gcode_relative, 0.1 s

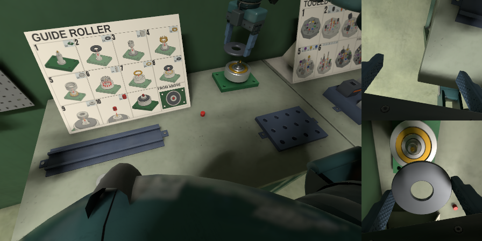R 576 -369 173, -1 0 -100, -97 -26 0, 85. L 299 353 146, 0 0 -100, 0 -100 0, 110. Base. Head -17 52. Camera 101 -22 466, 59 -18 -78, -29 -96 0

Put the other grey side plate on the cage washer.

T1 G91 G1 X4.7 Y-13.4 Z-12.7 A0.0 B0.0 C0.0 S81.0
